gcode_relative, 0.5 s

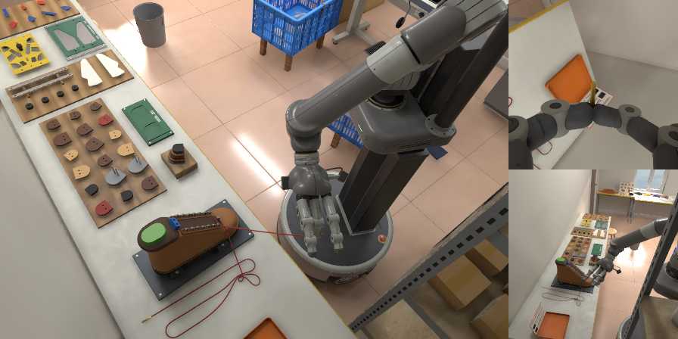R 444 436 301, 4 75 -66, 2 66 75, 0, tips 0 -12 157, 30 101 174, 0 8 159, -30 101 173. Base. Camera 701 771 1128, -16 -55 -82, -98 21 5

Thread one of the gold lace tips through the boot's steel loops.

G91 G1 X-21.4 Y54.5 Z144.2 A17.0 B25.5 C-1.1 S0.1
